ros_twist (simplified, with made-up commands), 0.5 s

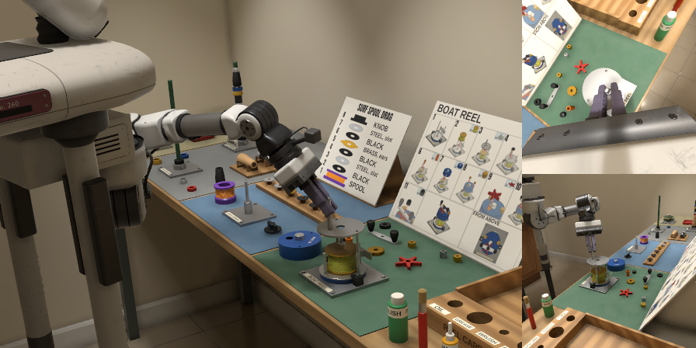R 616 -169 161, 29 -54 -79, -88 -47 -1, 9. Camera -443 -1269 744, 60 74 -31, 76 -65 -8

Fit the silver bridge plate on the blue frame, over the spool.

twist: {linear: {x: 0.000, y: 0.000, z: -0.071}, angular: {x: 0.00, y: 0.00, z: 0.00}}
gripper: {position: 0.000}
